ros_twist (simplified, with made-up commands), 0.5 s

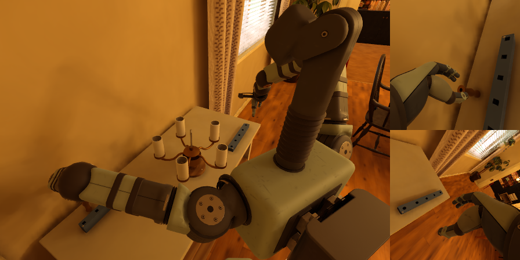R 504 -338 1093, 0 0 -100, 71 -71 0, 63, tips 12 1 105, 20 77 105, 5 77 105, -9 33 55. L 580 513 922, -1 -2 -100, -100 6 1, 38, tips 12 -14 105, 20 -64 105, 5 -65 106, -8 -34 55. Base. Camera -136 347 1642, 71 -38 -60, -49 -87 -2

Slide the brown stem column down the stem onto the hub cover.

right_twist: {linear: {x: 0.000, y: 0.000, z: 0.000}, angular: {x: 0.00, y: 0.00, z: 0.00}}
right_gripper: {position: 0.063}
right_thumb: {thumb_x: 0.000, thumb_y: 0.000, thumb_z: 0.000}
right_index: {index_x: 0.000, index_y: 0.000, index_z: 0.000}
right_middle: {middle_x: 0.000, middle_y: 0.000, middle_z: 0.000}
right_ring: {ring_x: 0.000, ring_y: 0.000, ring_z: 0.000}
left_twist: {linear: {x: 0.015, y: 0.046, z: -0.024}, angular: {x: 0.04, y: -0.01, z: 0.08}}
left_gripper: {position: 0.038}
left_thumb: {thumb_x: 0.000, thumb_y: 0.000, thumb_z: 0.000}
left_index: {index_x: 0.000, index_y: 0.000, index_z: 0.000}
left_middle: {middle_x: 0.000, middle_y: 0.000, middle_z: 0.000}
left_ring: {ring_x: 0.000, ring_y: 0.000, ring_z: 0.000}
cmd_vel: {linear: {x: 0.000, y: 0.000}, angular: {z: 0.000}}
